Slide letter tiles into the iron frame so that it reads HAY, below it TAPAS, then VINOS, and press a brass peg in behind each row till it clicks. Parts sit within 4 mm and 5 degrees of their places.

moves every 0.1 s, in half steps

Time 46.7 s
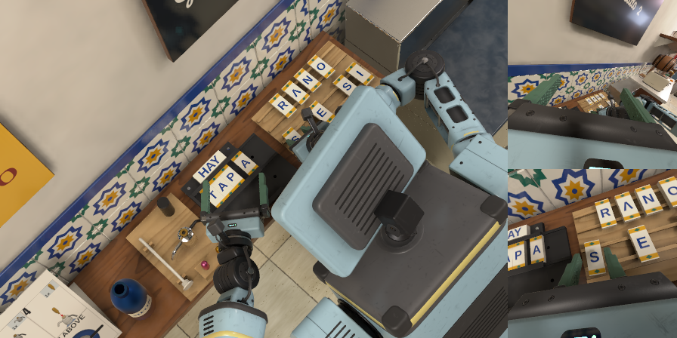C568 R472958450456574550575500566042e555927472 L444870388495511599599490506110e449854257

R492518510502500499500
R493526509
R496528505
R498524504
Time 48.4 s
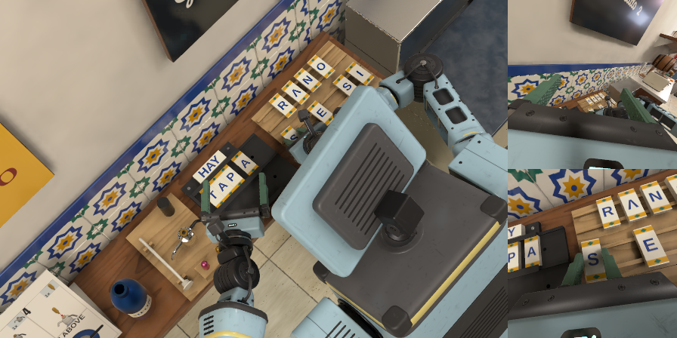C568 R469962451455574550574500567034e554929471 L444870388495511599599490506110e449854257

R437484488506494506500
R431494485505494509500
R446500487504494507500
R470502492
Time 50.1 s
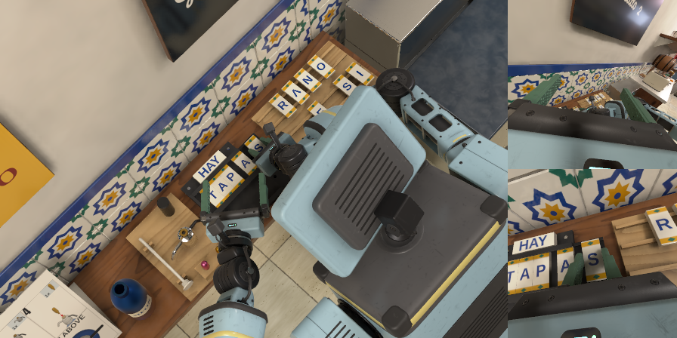C568 R446965447448568551570500571034e537931462 L444870388495511599599490506110e449854257

R502506499493500492500
R500506500491502489500
R498504501493500492500
R498502501496500498510
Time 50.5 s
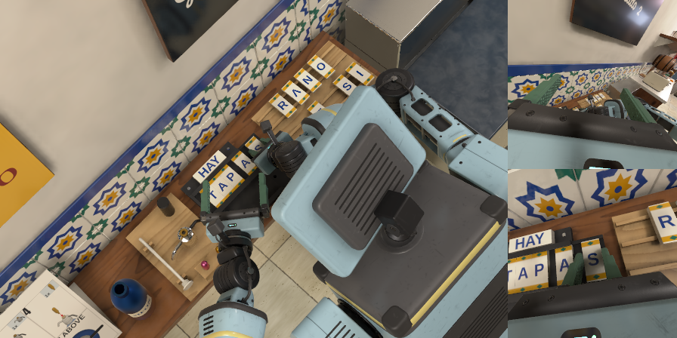C568 R446966447452573548570500571034e537930462 L444870388495511599599490506110e449854257

R501500502500500500508
R500500500498500501500
R499496498489500509500
R497492495481500518500
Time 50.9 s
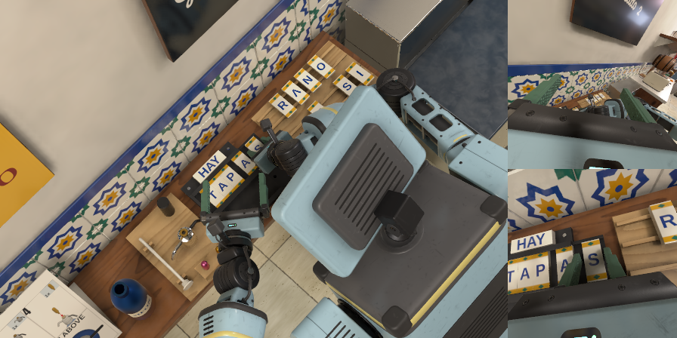C568 R445966447450574545570505571042e538931462 L444870388495511599599490506110e449854257

R491492489482500517500e517506509
R483496482488500512500
R473498474494500506500
R470500469498500504500
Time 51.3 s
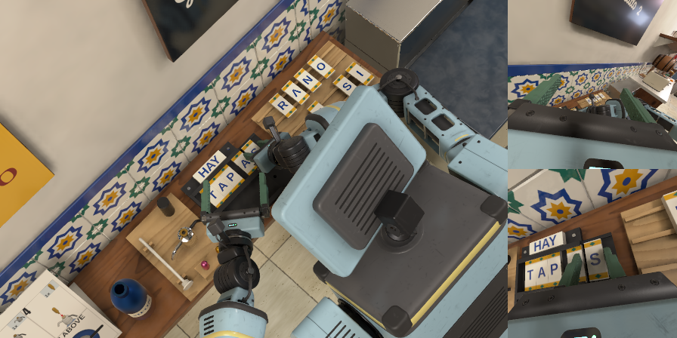C568 R442965443443573538569518570042e538932462 L444870388495511599599490506110e449854257

R470498469
R474500471498500501500
R480498477
R486500485
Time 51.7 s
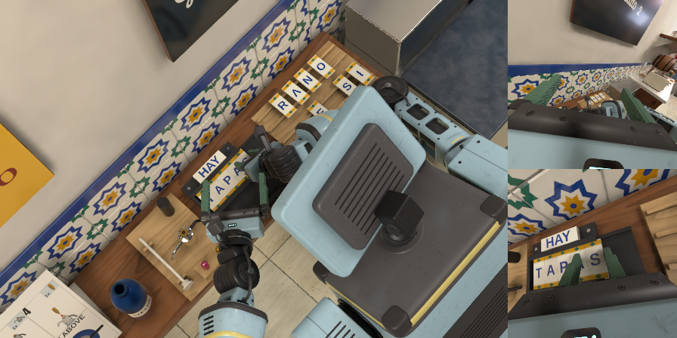C568 R436965437442573537569519570042e532933458 L444870388495511599599490506110e449854257

hold
hold
hold
R501484502
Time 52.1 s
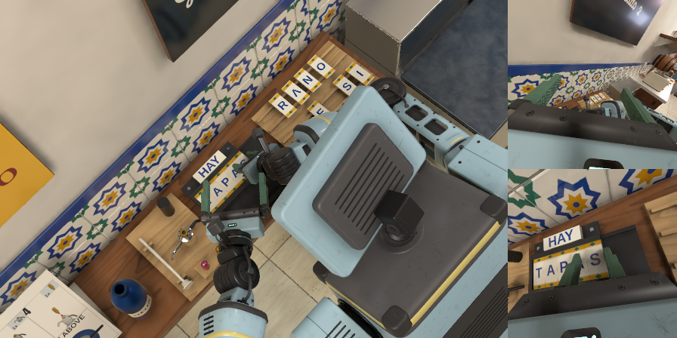C568 R435965436442572537569519570042e532933457 L444870388495511599599490506110e449854257

R504470507500498496497
R519468524495488475500
R536476542488476451500
R545482550485462442500
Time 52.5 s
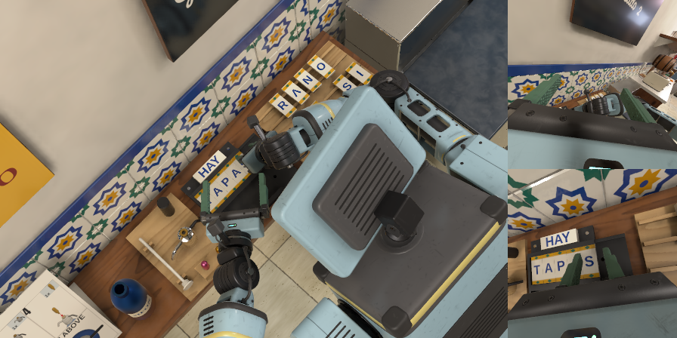C568 R440959441453583529565510575039e532926460 L444870388495511599599490506110e449854257

R544490548486448441500
R540496541490436448500
R534496534493428456500
R531498533494424462500
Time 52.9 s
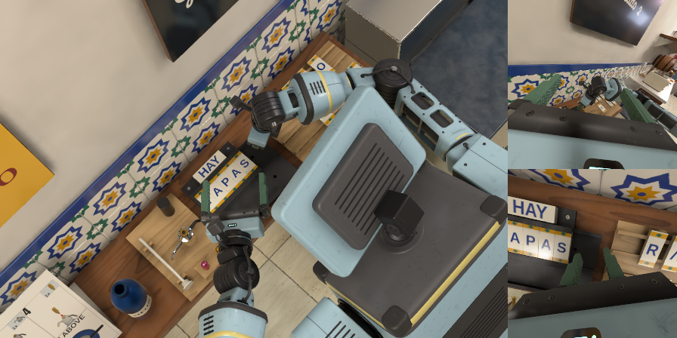C568 R449958450481598507527498596039e533918462 L444870388495511599599490506110e449854257

R530498536495422468500
R529498538499420478500
R528498539501418486500
R528500539501416490500
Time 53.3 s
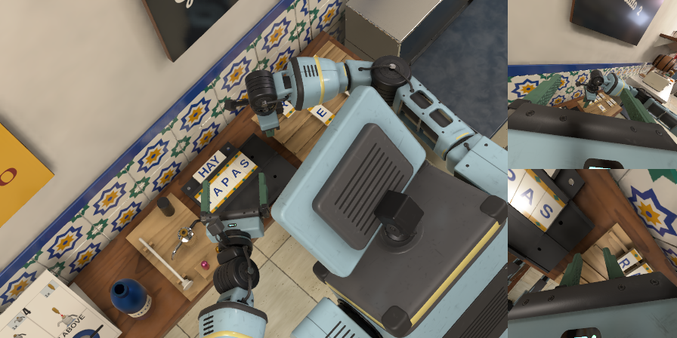C568 R455957458498600500468500595039e532914462 L444870388495511599599490506110e449854257

R525500539501416497500
R523500540500416500500
R524500541500414500500
R524502541500414500500
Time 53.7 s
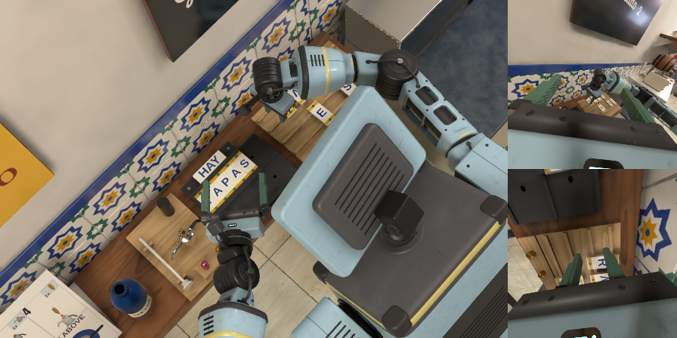C568 R461957466500600500418500557039e537912466 L444870388495511599599490506110e449854257

R524504541498416501500
R523504540498416501500
R523504540500416500500
R523504540500416500500
